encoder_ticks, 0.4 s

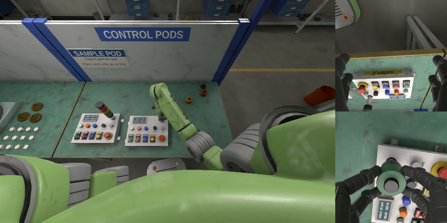R joints -25 -22 71 56 131 133 -24, 436 -30 150, 0 0 -100, -100 0 0, 29, tips 20 -22 146, 18 23 146, -18 23 146, -18 -22 146. L joints 91 -12 54 71 95 -164 -114, 151 576 183, 31 -9 -95, 28 96 0, 126, tips 18 74 147, 18 -74 147, -18 -74 147, -18 74 147. Torso joints 810. Base. Head -10 62. Camera 94 -9 838, 46 -8 -88, -18 -98 0
1762,1801,2852,2689,3539,3559,1778,29,20,-22,146,18,23,146,-18,23,146,-18,-22,146,3085,1915,2663,2861,3125,186,749,126,18,74,147,18,-74,147,-18,-74,147,-18,74,147,810,0,0,2048,1933,2753

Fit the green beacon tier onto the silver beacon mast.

1763,1792,2882,2683,3518,3590,1756,43,19,-32,146,18,32,146,-18,32,146,-18,-31,146,3085,1915,2663,2861,3124,186,749,126,18,74,147,18,-74,147,-18,-74,147,-18,74,147,810,0,0,2048,1934,2753
